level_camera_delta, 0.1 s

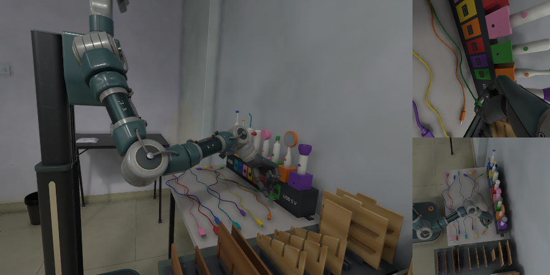R 232 288 632, 25 83 -50, 81 10 57, 4, tips 15 33 124, 16 60 125, 6 44 68, -9 40 60, -21 40 54. Base. Camera 355, 1 17 99, 100 -6 0

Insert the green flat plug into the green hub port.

R489494499500482503496t502512497i502488496m500500497r500501497l500500498 B500500500
